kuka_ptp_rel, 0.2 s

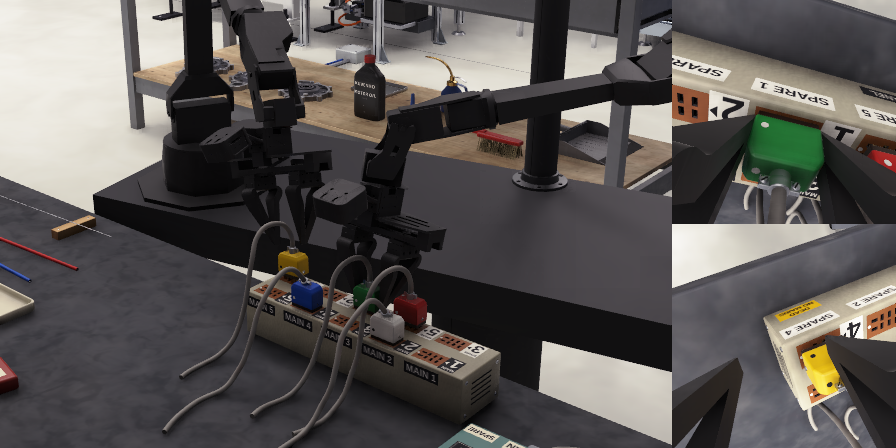R joints 51 4 114 -4 41 68, 329 -151 100, 26 24 -94, 20 93 30, 47. L joints 59 41 59 -11 70 50, 388 -3 76, 25 -6 -97, 20 98 -1, 33. Camera 1427 526 678, -80 -44 -40, -48 88 -1

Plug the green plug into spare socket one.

L: PTP_REL {A1 0.05, A2 0.21, A3 -0.41, A4 -0.08, A5 0.45, A6 0.02}
L: GRIP(22.8)
